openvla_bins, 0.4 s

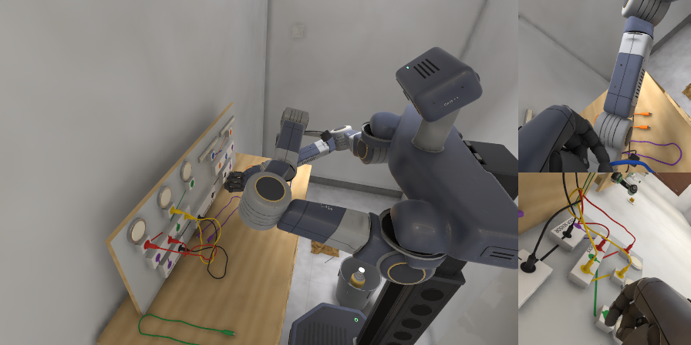R -132 31 1069, -99 -9 15, -17 58 -79, 12, tips 18 28 107, 18 66 108, 6 43 74, -10 40 66, -21 39 60. L 98 -43 979, -16 78 60, -17 58 -80, 0, tips 17 -39 108, 19 -52 109, 7 -45 63, -10 -43 56, -22 -42 51. Base. Camera 878, 2 -80 -59

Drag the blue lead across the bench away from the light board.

128 128 128 128 128 128 30 128 128 128 128 128 128 128 128 128 128 128 128 128 128 128 124 142 131 128 128 128 0 128 128 128 128 128 128 128 128 128 128 128 128 128 128 128 128 128 128
